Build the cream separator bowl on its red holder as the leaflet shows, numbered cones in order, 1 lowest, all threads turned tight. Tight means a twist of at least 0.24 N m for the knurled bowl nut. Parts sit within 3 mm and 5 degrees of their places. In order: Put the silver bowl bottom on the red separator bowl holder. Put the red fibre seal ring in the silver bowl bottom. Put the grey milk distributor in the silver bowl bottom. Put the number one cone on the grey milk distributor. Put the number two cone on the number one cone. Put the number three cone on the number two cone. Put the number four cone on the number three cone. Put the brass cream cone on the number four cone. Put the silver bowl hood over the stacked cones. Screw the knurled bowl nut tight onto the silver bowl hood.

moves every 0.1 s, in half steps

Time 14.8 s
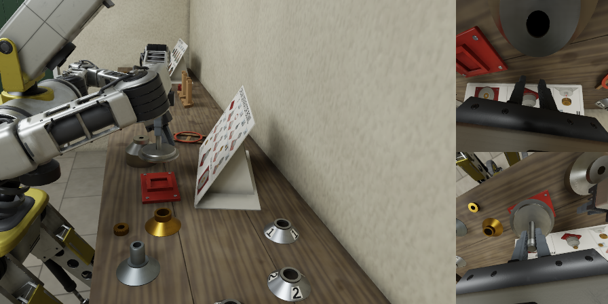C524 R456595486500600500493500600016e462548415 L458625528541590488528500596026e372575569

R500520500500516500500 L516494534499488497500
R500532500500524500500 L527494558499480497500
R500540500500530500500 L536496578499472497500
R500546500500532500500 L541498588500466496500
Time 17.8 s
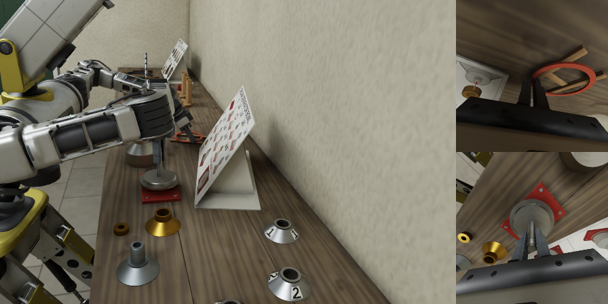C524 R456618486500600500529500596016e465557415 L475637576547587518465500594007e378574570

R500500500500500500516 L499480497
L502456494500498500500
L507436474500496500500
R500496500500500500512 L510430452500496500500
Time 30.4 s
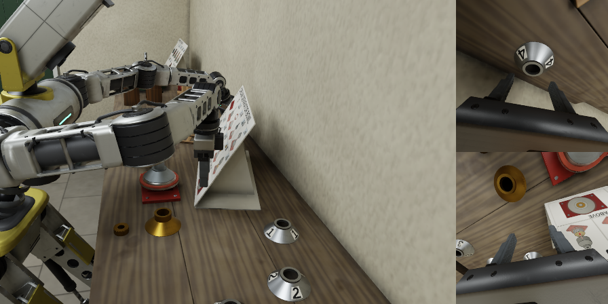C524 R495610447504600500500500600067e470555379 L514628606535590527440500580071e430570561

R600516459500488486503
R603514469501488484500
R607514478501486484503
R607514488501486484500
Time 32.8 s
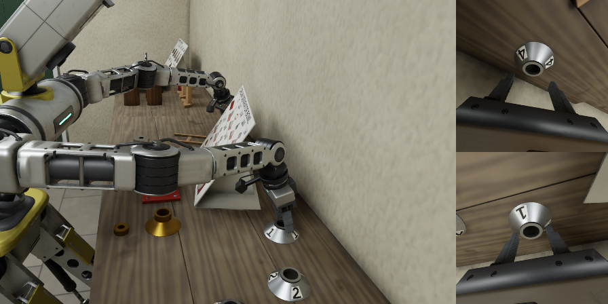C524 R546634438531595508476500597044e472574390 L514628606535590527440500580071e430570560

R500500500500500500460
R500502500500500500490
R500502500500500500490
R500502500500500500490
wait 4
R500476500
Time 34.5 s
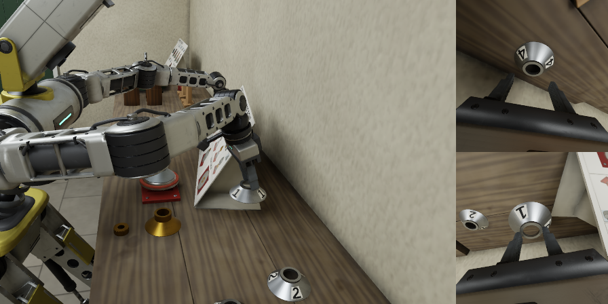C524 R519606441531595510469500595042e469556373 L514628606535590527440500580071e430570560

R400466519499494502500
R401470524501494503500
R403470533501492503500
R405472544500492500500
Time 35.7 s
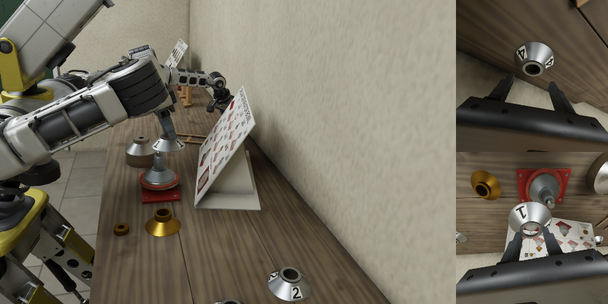C524 R465592478528595514454501589042e464540398 L514628606535590527440500580071e430570561

R445512571502494501500
R463528547
R482538521501498498500
R496540507
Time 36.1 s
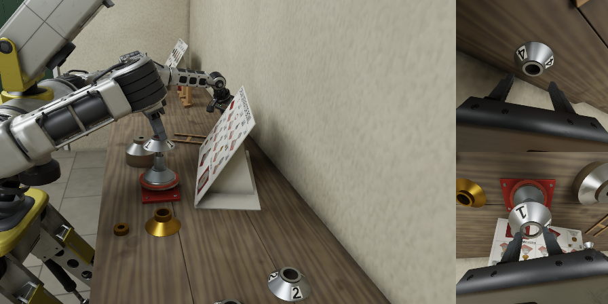C524 R458599487529595515452500588042e461541409 L514628606535590527440500580071e430570561

R499536502
R500522500
hold
hold
hold
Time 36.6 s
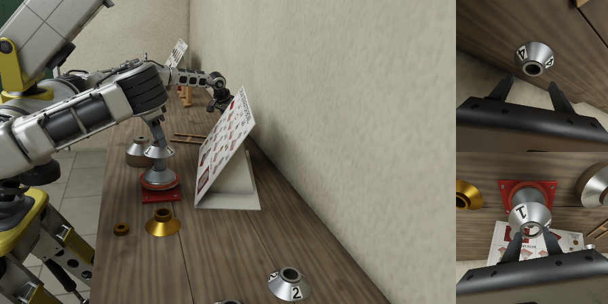C524 R458603487528595515452500588042e462543410 L514628606535590527440500580071e430570561

R500516500
R500532500
R500548500
R500556500
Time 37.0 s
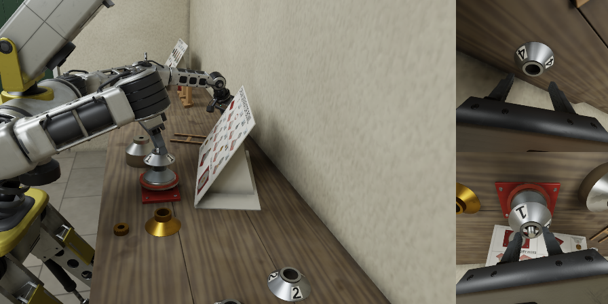C524 R458611487528595515452500588042e463546411 L514628606535590527440500580071e430570561

R498556499
R498550499
R500538500
R500524500
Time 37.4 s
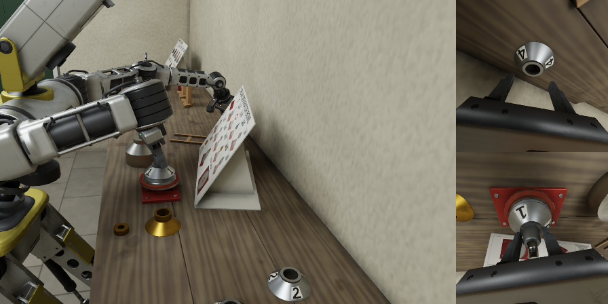C524 R458620487528595515452500588042e464551412 L514628606535590527440500580071e430570561

R500512500
hold
hold
R500500500500500500518
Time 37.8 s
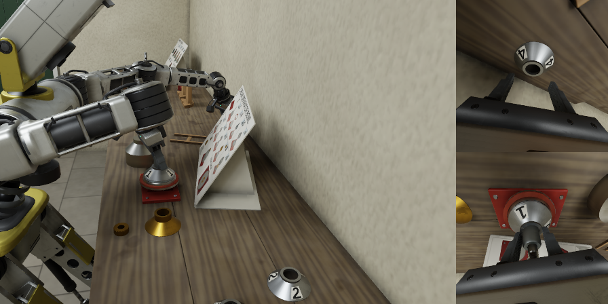C524 R458621487528595515452500588042e464552412 L514628606535590527440500580071e430570561

hold
hold
hold
R500496500500500500512
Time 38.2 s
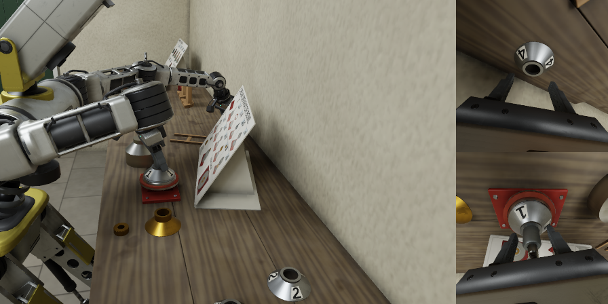C524 R458621487528595515452500588071e464552412 L514628606535590527440500580071e430570561

R501474498
R505448496499502502500
R514426485499504502500
R529418473500506500500
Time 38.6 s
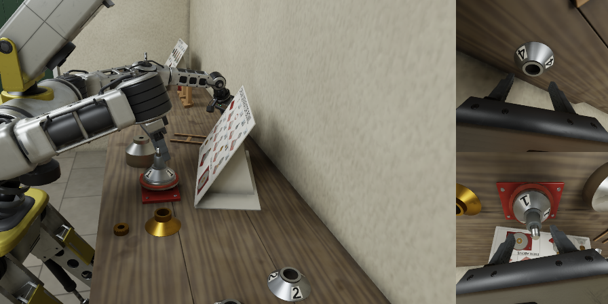C524 R460609485528595514454500589072e464547409 L514628606535590527440500580071e430570561

R546434454500506500500
R563458438499506502500
R573484428499506502500
R575502424499508502500
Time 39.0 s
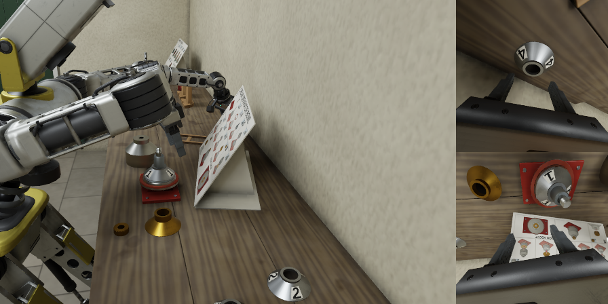C524 R474601471528595513458500591072e466544394 L514628606535590527440500580071e430570561

R575514424499508502500e508510424
R575520424499508502500
R574522426500506500500
R574524426498506499500
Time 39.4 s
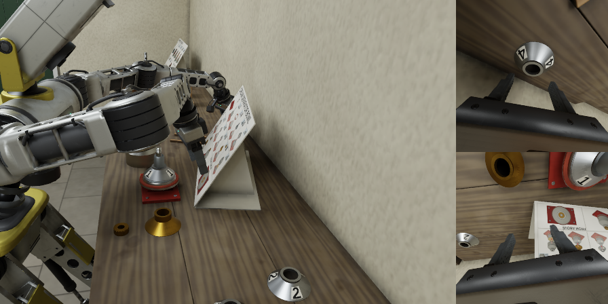C524 R490605454528595511463500593072e468548378 L514628606535590527440500580071e430570561

R573524423497508501500
R571522422499508502500
R571522422500508500500
R571520422500508500500
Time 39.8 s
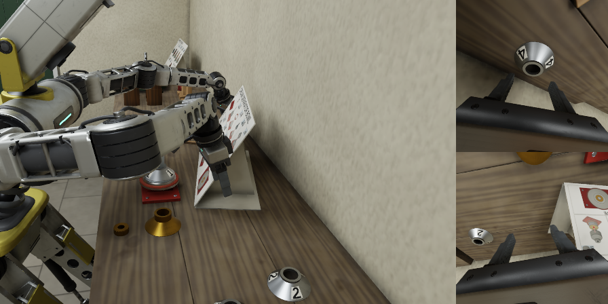C524 R506610437528596509469500595072e467553366 L514628606535590527440500580071e430570561

R570520421500506500500
R570520421500506500500
R568520420499508502500
R568520420497508501500
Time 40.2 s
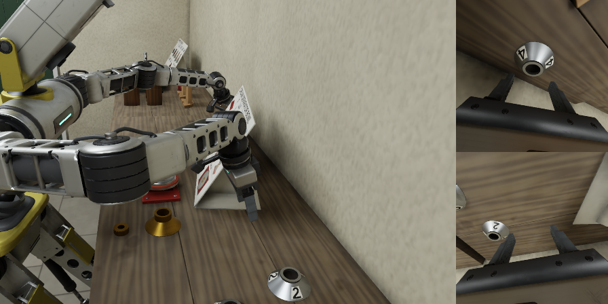C524 R521615420527596508474500596072e465558357 L514628606535590527440500580071e430570561

R568522420498508499500
R566522419500508500500
R566526419500508500500
R564528422500506500500
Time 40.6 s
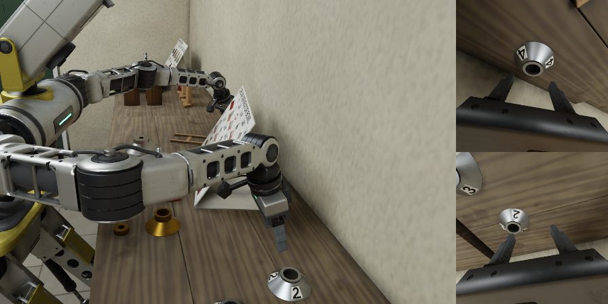C524 R536620402527596506479500598072e464563354 L514628606535590527440500580071e430570561

R557534434500506500500
R545534448500506500500
R527528470
R510520488
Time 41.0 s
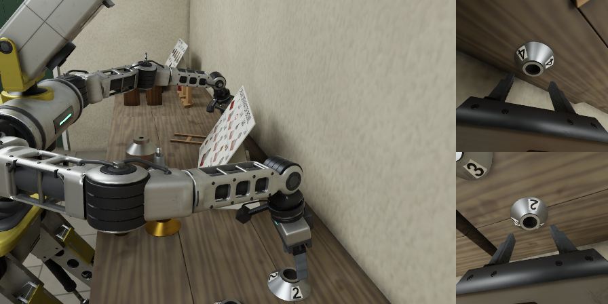C524 R544627392527596505482500598072e466568355 L514628606535590527440500580071e430570561

R502510497
R501504498
hold
hold
R499514502e502496504
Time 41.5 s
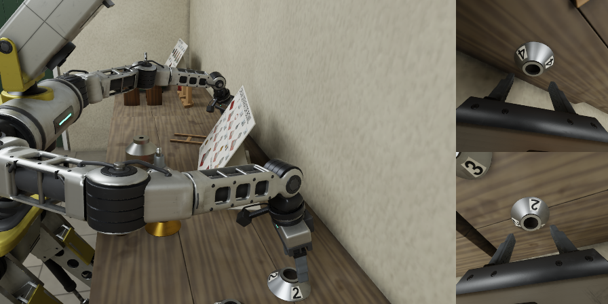C524 R544628392527596505482500598072e466569356 L514628606535590527440500580071e430570561

R497528501e502506501
R497528501500502500500e500510500
R498522499
R499512502
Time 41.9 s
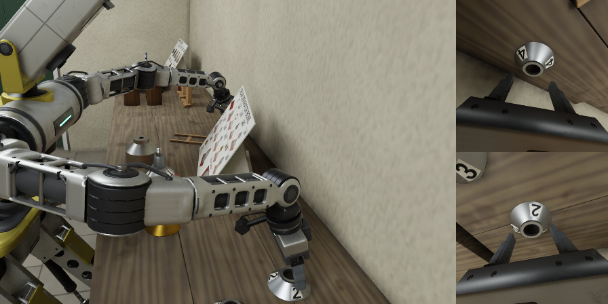C524 R543633392527596505483500599072e466570356 L514628606535590527440500580071e430571561

R500504500
hold
R500500500500500500460
R500500500500500500460
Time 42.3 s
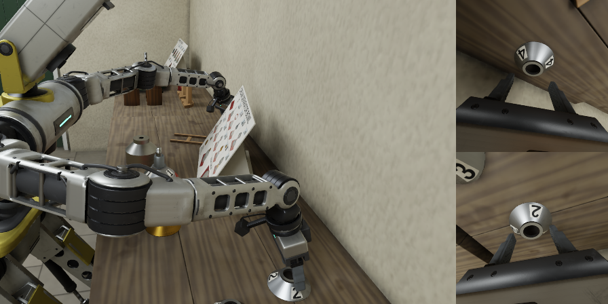C524 R543634392527596505483500599056e466570356 L514628606535590527440500580071e430571561

R500500500500500500460
R500502500500500500490
R500502500500500500490
R500502500500500500490
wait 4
R499478502500498500500
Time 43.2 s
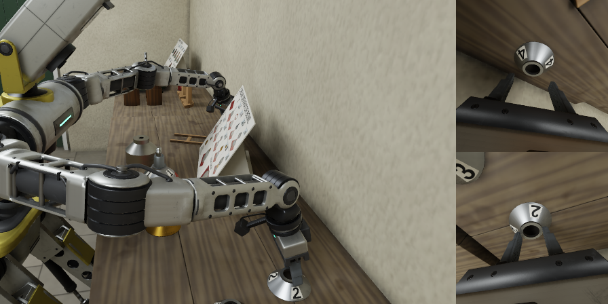C524 R543634392527596505483500599043e466570356 L514628606535590527440500580071e430571561

R494452506
R478432524500496500500
R459430545500494500500
R446438563500492500500
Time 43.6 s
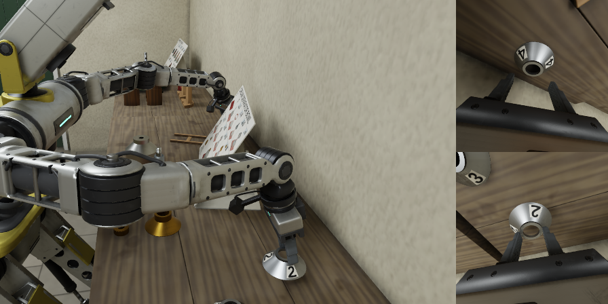C524 R539621397527596506480500598043e464564354 L514628606535590527440500580071e430571561

R437450572500492500500
R433462576500494500500
R429468578499494502500
R428472579499492502500
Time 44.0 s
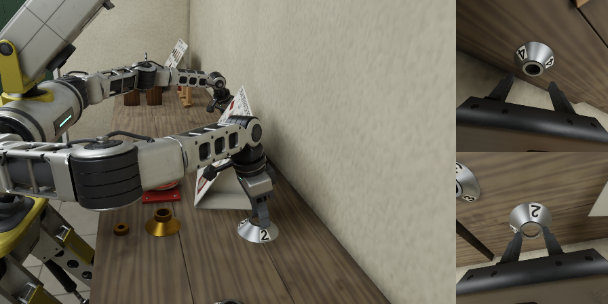C524 R524612413527596507475501597043e463558354 L514628606535590527440500580071e430571561

R429474581502492501500
R429478581502492501500
R428478579500492500500
R428478579500492500500
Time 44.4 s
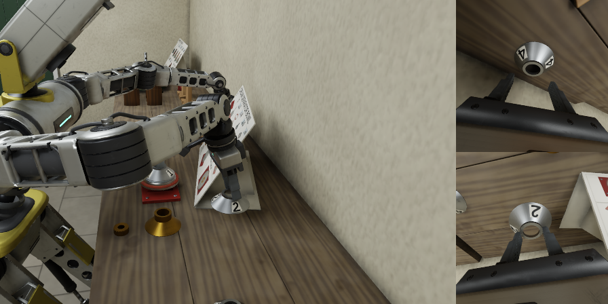C524 R508607431527596508469500595043e465553361 L514628606535590527440500580071e430571561

R428476579500494500500e509470549
R428478579500494500500e508468555
R429478581502492501500
R429480581501492503500
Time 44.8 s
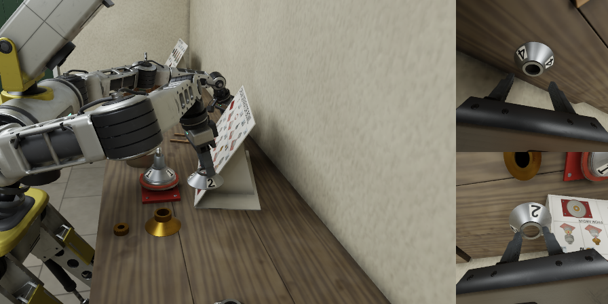C524 R492602449526596510464500593043e467547372 L514628606535590527440500580071e430570560

R429480581500492500500
R427480581500492500500
R427480581500492500500
R428482579502492501500
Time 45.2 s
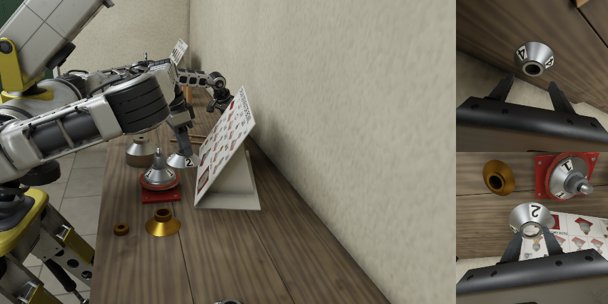C524 R477598466525596511458501591043e466542389 L514628606535590527440500580071e430570561

R428484579502492501500
R428488579500494500500
R431496577500494500500
R454510553502494501500
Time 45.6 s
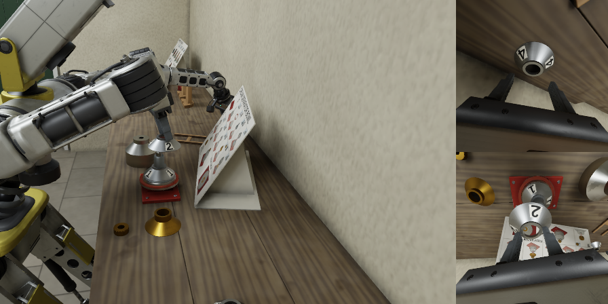C524 R461595484524596512454501589043e462540407 L514628606535590527440500580071e430570560

R477524525
R493534507e500506512
R497536501
R500522500
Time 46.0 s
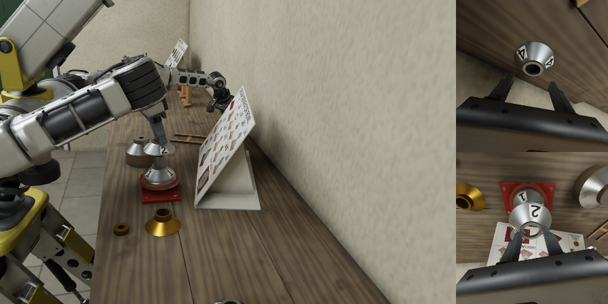C524 R458602487524596513453500588043e461542410 L514628606535590527440500580071e430570560

hold
hold
hold
R500514500
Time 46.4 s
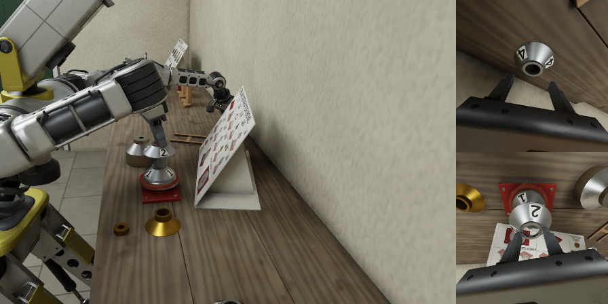C524 R458603487524596513453500588043e462542410 L514628606535590527440500580071e430570560

R500528500
R498544499
R498552499
R500552500
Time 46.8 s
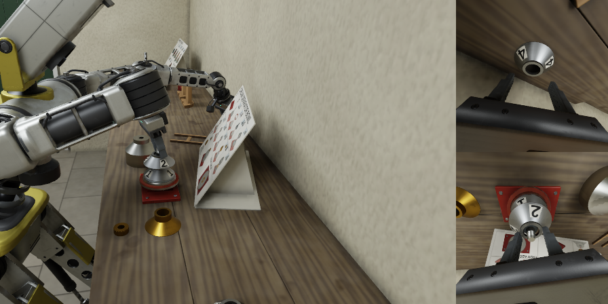C524 R458613487524596513453500588043e463546411 L514628606535590527440500580071e430570560

R500544500
R500534500
R500522500
R500510500
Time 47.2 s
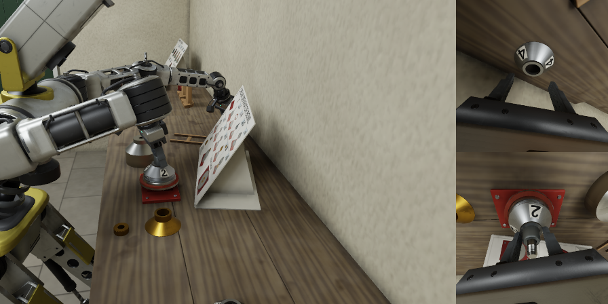C524 R458620487524596513453500588043e464549413 L514628606535590527440500580071e430570560

hold
R501500498
hold
R500500500500500500517
hold
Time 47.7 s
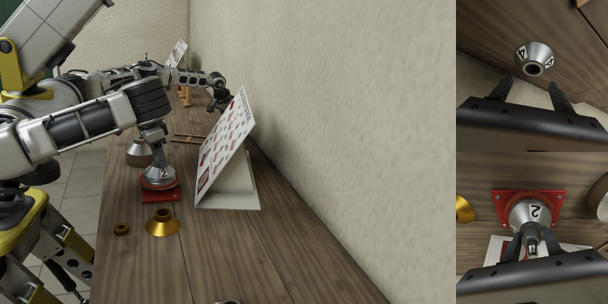C524 R458620487524596513453500588056e464549413 L514628606535590527440500580071e430570560

hold
hold
R500496500498500499512
R501474498
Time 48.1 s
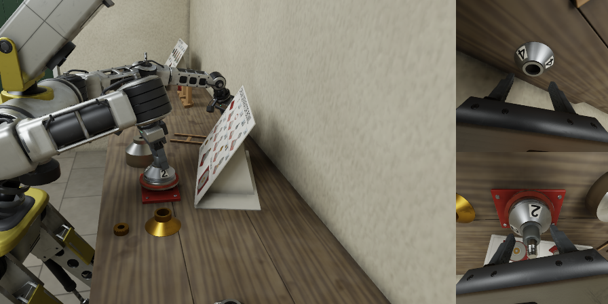C524 R458619487524596512453501588072e464549413 L514628606535590527440500580071e430570560

R503446495
R510426480502502501500
R518422461500504500500
R531438437499504502500
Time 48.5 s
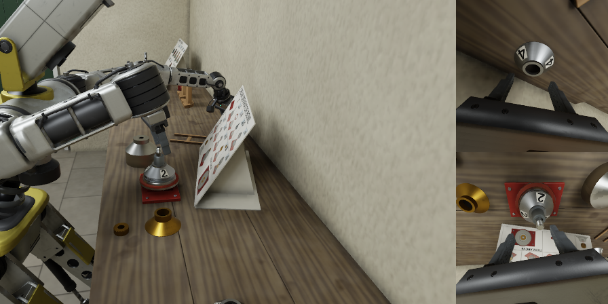C524 R460603481524596512454500589072e463543406 L514628606535590527440500580071e430570560

R540462419499504502500
R546486406499504502500
R545504403499504502500
R547516404499504502500
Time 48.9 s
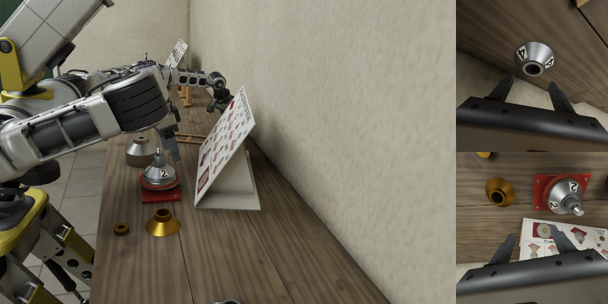C524 R470601461523597512457500590072e466542386 L514628606535590527440500580071e430570560

R547522404497504501500e498516404
R545524403497506501500e489514405
R545522403500506500500
R545522403500504500500
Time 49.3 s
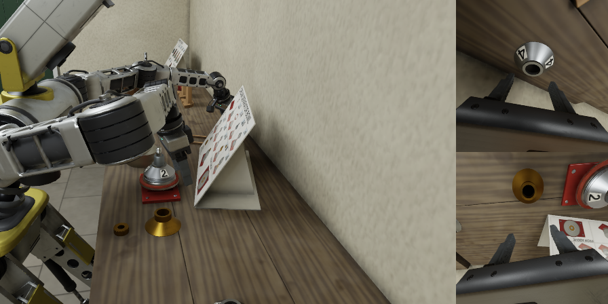C524 R480606439524597511460500592072e464546364 L514628606535590527440500580071e430570561

R545522403499504502500
R543522404497504501500
R543520404497506501500
R544520402499506502500
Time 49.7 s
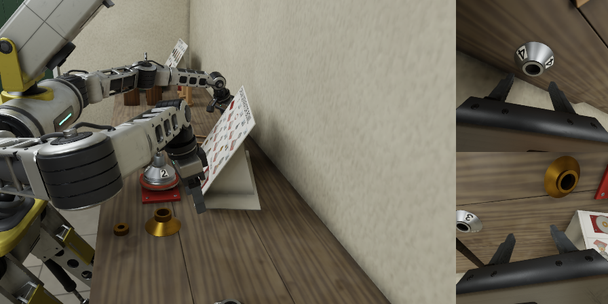C524 R490611418523597509463500593072e458553346 L514628606535590527440500580071e430570561

R544520402e457522434
R544520402500504500500e456518443
R543518404500506500500
R542520401499506502500
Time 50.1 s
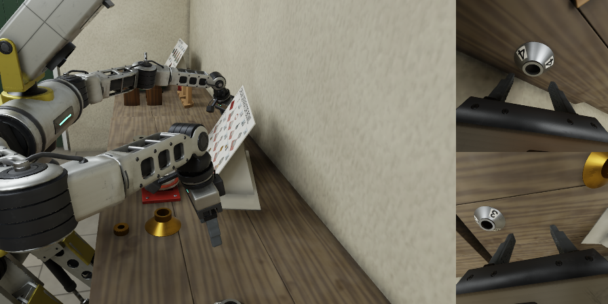C524 R499615397522597509466499594072e448558333 L514628606535590527440500580071e430570561

R542524401497504501500
R541526403497504501500
R539530409500504500500
R535536420500504500500
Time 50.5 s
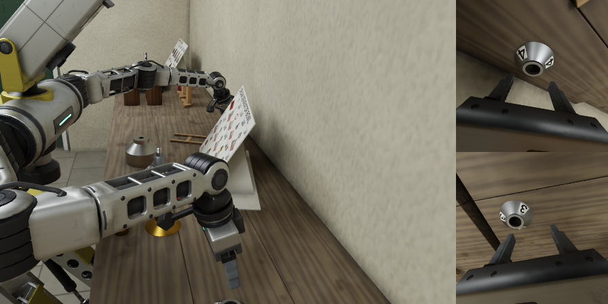C524 R508621376522597507469500595072e441563326 L514628606535590527440500580071e430570561

R527538436499504502500
R517532463e497502498
R506524483498502499500e500498500
R503510495e500500500
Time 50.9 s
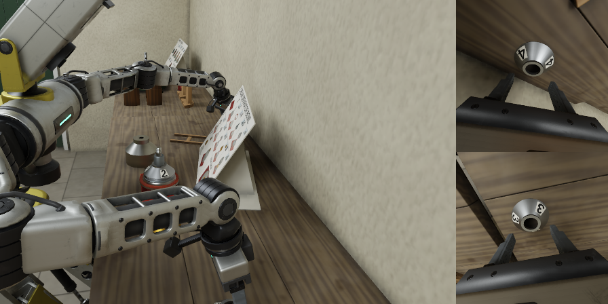C524 R511628368522597506471500596072e440565325 L514627606535590527440500580071e430570561

Re500500500
hold
hold
R499514502
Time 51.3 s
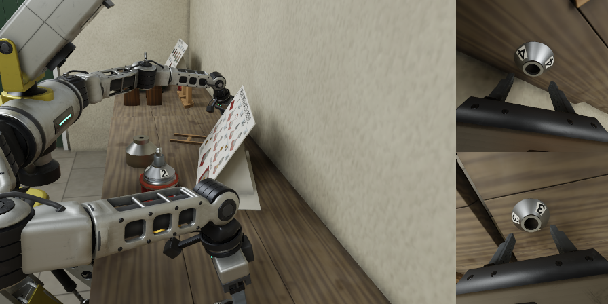C524 R511628368522597506471501596072e440565325 L514628606535590527440500580071e430570561

R499528502
R499532502
R500524500
R498514499
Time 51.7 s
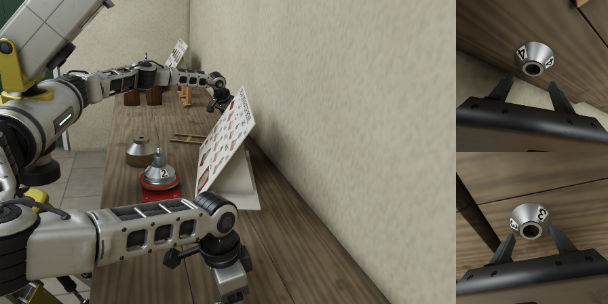C524 R511634369522597506471501596072e441567325 L514628606535590527440500580071e430570561

hold
hold
R500498500500500500460
R500498500500500500460
R502500501500500500460
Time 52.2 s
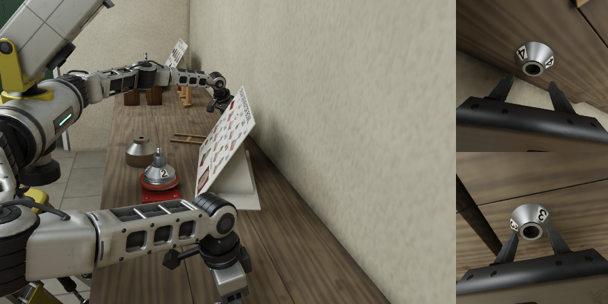C524 R511634369522597506471501596043e440567325 L514628606535590527440500580071e430570561

R502500501500500500460
R500500500500500500490
R500500500500500500490
R500500500500500500490
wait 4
R499478502
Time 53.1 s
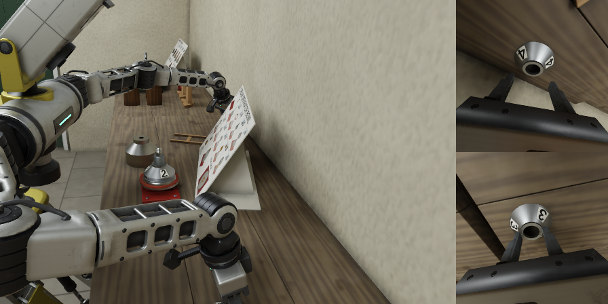C524 R511634369522597506471501596043e441567325 L514628606535590527440500580071e430570561

R496454507
R488438526500498500500
R479436548500496500500
R470440569500496500500
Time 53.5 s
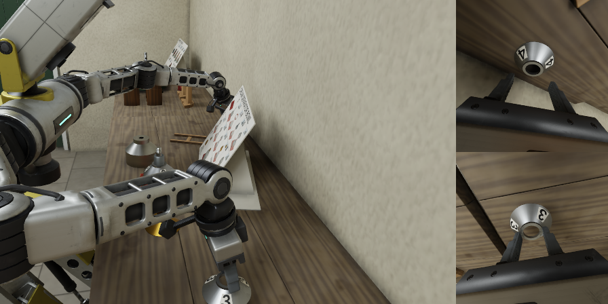C524 R508620376522597506469501595043e440564326 L514628606535590527440500580071e430570561

R463452581502496501500
R461462587502496501500
R459468590500496500500e530470531
R458474592500496500500
